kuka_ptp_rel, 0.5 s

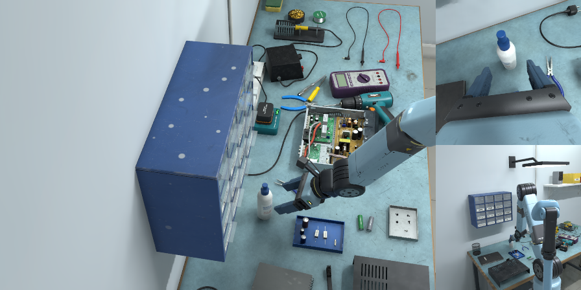R joints 8 25 -11 130 153 25 21, 778 -166 102, 73 -10 -67, -13 -99 0, 75. Camera 698 792 1369, 18 -65 -73, -98 -21 -6

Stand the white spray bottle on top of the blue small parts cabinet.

PTP_REL {A1 -1.97, A2 6.91, A3 -1.89, A4 -6.16, A5 -0.99, A6 0.95, A7 3.13}
GRIP(28.0)
